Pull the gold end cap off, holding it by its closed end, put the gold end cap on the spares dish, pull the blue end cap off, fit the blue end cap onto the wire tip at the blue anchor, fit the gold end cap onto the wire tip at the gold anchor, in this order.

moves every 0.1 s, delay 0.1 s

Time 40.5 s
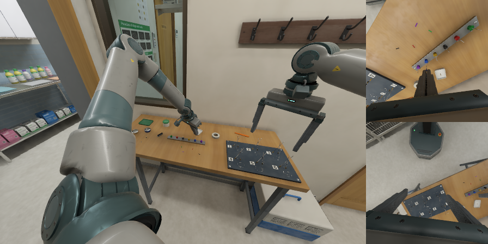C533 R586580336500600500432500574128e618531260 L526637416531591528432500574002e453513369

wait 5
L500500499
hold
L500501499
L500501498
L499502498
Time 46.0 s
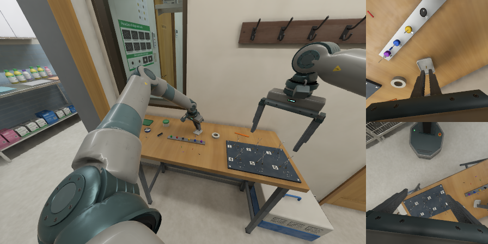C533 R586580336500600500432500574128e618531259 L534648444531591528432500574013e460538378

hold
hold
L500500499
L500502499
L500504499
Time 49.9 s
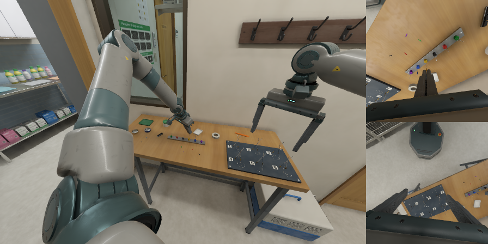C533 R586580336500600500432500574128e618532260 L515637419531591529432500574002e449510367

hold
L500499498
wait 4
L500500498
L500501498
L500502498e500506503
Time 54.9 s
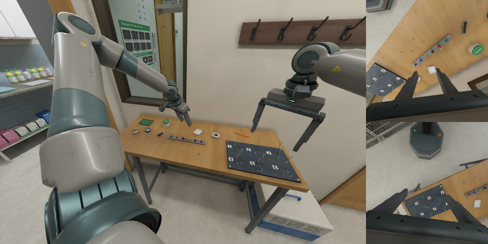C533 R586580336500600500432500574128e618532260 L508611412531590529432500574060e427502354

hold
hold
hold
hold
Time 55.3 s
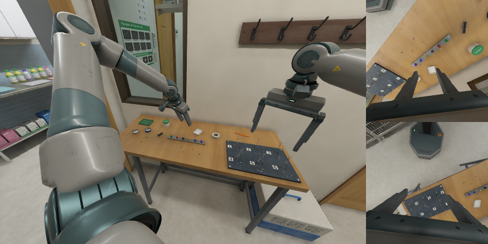C533 R586580336500600500432500574128e618531260 L508611412531591529432500574060e426502354

hold
hold
hold
L500498499
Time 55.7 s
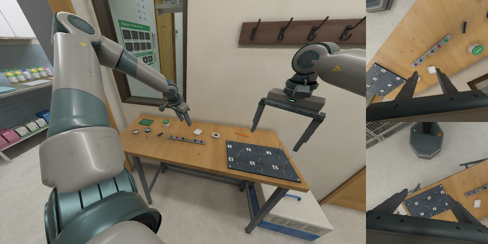C533 R586580336500600500432500574128e618531260 L508611412531591529432500574060e426502354

hold
hold
hold
hold
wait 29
done
